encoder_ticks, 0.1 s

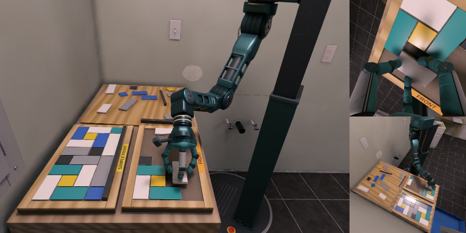R joints -79 30 83 38 -71 136, 90 555 60, -15 22 -96, 54 -80 -26, 45, tips 0 -24 150, 30 17 152, -30 17 152. Torso joints 663. Base. Camera -156 1027 565, 45 -75 -49, -84 -54 6
1144,2385,2987,2478,1242,3600,45,0,-24,150,30,17,152,-30,17,152,663,0,0,2048

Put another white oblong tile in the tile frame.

1142,2386,2986,2478,1245,3598,30,0,-25,151,20,12,149,-20,11,150,663,0,0,2048
